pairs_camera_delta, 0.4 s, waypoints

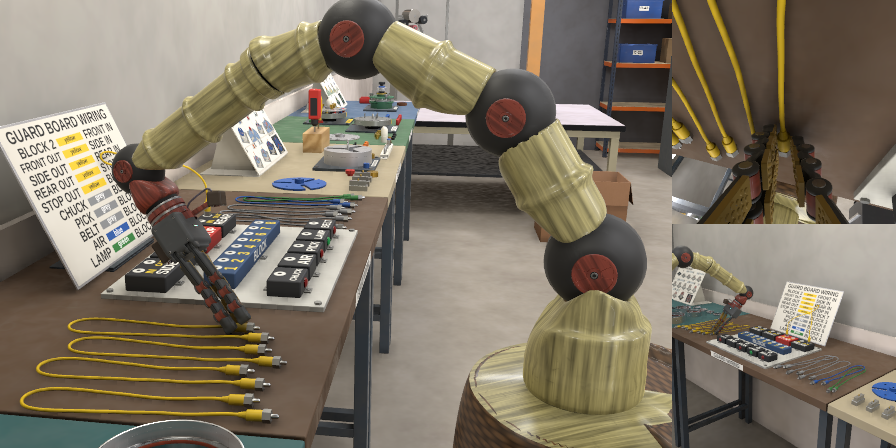R -156 141 1127, 56 82 -10, 14 2 99, 12. Base. Camera 1322, 1 -96 -27

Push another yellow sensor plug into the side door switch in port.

position x=-22 y=-96 z=+1 rotation rx=+3.4 ry=-3.7 rz=+23.3 grip=-12 | base forward=+0 left=+0 turn_left=+0.0
